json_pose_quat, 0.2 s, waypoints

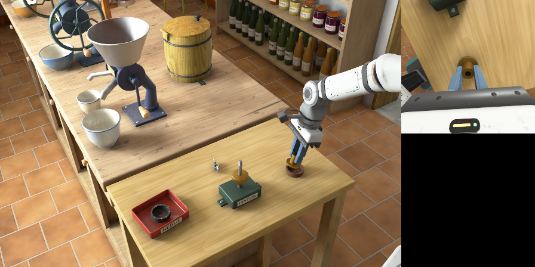R 520 -86 65, 9 18 -98, 88 -48 0, 23. Camera 14 772 946, 57 -53 -63, -70 -71 -4
{"arm": {"position": [0.520, -0.086, 0.065], "rotation": [0.054, -0.855, -0.509, -0.087], "gripper": 0.023}}

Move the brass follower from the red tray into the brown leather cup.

{"arm": {"position": [0.518, -0.088, 0.060], "gripper": 0.014}}
